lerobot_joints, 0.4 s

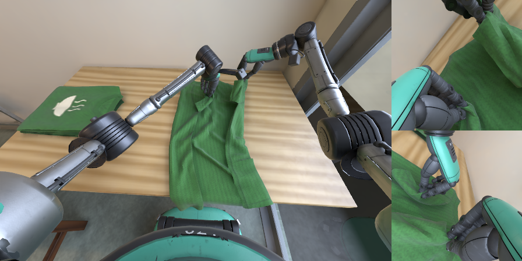R joints 70 21 -23 50 77 -84 -68, 672 -171 912, 12 21 -97, 26 94 24, 0, tips 15 38 125, 22 51 126, 4 49 126, -12 47 122, -28 49 110. L joints 66 5 -53 74 22 -79 34, 630 -37 858, 2 9 -100, -97 25 0, 0, tips 13 -40 125, 22 -51 126, 3 -51 127, -12 -47 122, -27 -49 110. Torso joints 211. Base. Head 3 46. Camera 149 4 1248, 57 4 -82, 5 -100 -1
{"right_j1.pos": 70.0, "right_j2.pos": 20.8, "right_j3.pos": -22.6, "right_j4.pos": 50.1, "right_j5.pos": 77.2, "right_j6.pos": -83.6, "right_j7.pos": -68.2, "right_grip.pos": 0, "right_thumb_x.pos": 15.0, "right_thumb_y.pos": 37.8, "right_thumb_z.pos": 125.2, "right_index_x.pos": 21.8, "right_index_y.pos": 50.7, "right_index_z.pos": 125.8, "right_middle_x.pos": 4.0, "right_middle_y.pos": 49.3, "right_middle_z.pos": 126.0, "right_ring_x.pos": -12.4, "right_ring_y.pos": 47.1, "right_ring_z.pos": 121.9, "right_little_x.pos": -27.9, "right_little_y.pos": 49.2, "right_little_z.pos": 109.5, "left_j1.pos": 66.0, "left_j2.pos": 4.8, "left_j3.pos": -53.4, "left_j4.pos": 73.7, "left_j5.pos": 21.6, "left_j6.pos": -79.1, "left_j7.pos": 33.7, "left_grip.pos": 0, "left_thumb_x.pos": 13.4, "left_thumb_y.pos": -40.0, "left_thumb_z.pos": 125.0, "left_index_x.pos": 21.8, "left_index_y.pos": -51.5, "left_index_z.pos": 126.0, "left_middle_x.pos": 2.9, "left_middle_y.pos": -50.9, "left_middle_z.pos": 126.7, "left_ring_x.pos": -12.3, "left_ring_y.pos": -46.6, "left_ring_z.pos": 121.9, "left_little_x.pos": -27.2, "left_little_y.pos": -48.8, "left_little_z.pos": 109.5, "t1.pos": 211.0, "forward.pos": 0.0, "left.pos": 0.0, "turn_left.pos": 0.0, "pan.pos": 2.9, "tilt.pos": 45.7}

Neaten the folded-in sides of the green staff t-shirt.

{"right_j1.pos": 70.7, "right_j2.pos": 21.1, "right_j3.pos": -22.4, "right_j4.pos": 48.8, "right_j5.pos": 77.4, "right_j6.pos": -84.1, "right_j7.pos": -69.2, "right_grip.pos": 0, "right_thumb_x.pos": 21.0, "right_thumb_y.pos": 82.8, "right_thumb_z.pos": 98.7, "right_index_x.pos": 17.7, "right_index_y.pos": 24.1, "right_index_z.pos": 111.6, "right_middle_x.pos": 5.1, "right_middle_y.pos": 36.1, "right_middle_z.pos": 118.5, "right_ring_x.pos": -12.4, "right_ring_y.pos": 47.0, "right_ring_z.pos": 121.9, "right_little_x.pos": -27.9, "right_little_y.pos": 49.5, "right_little_z.pos": 109.5, "left_j1.pos": 65.8, "left_j2.pos": 3.0, "left_j3.pos": -56.6, "left_j4.pos": 71.2, "left_j5.pos": 19.1, "left_j6.pos": -77.7, "left_j7.pos": 32.5, "left_grip.pos": 0, "left_thumb_x.pos": 20.9, "left_thumb_y.pos": -85.0, "left_thumb_z.pos": 97.9, "left_index_x.pos": 18.1, "left_index_y.pos": -26.2, "left_index_z.pos": 113.2, "left_middle_x.pos": 4.9, "left_middle_y.pos": -35.2, "left_middle_z.pos": 117.6, "left_ring_x.pos": -12.2, "left_ring_y.pos": -47.3, "left_ring_z.pos": 121.9, "left_little_x.pos": -27.6, "left_little_y.pos": -49.1, "left_little_z.pos": 109.5, "t1.pos": 211.0, "forward.pos": -0.2, "left.pos": 0.0, "turn_left.pos": 0.0, "pan.pos": 2.9, "tilt.pos": 45.7}
